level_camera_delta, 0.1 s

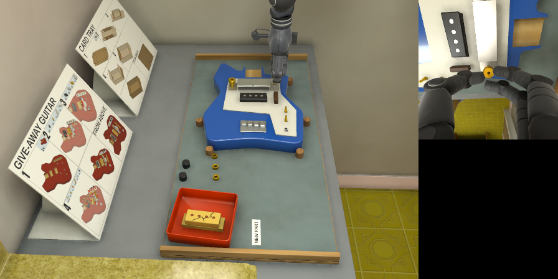R 180 813 1192, 0 100 -1, 19 1 98, 6, tips 0 -18 159, 15 18 161, -15 3 157. Base. Camera 911, -3 67 74, 100 5 0

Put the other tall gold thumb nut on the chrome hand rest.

R500503499500500500494t500506496i500490494m500500500 B500500500
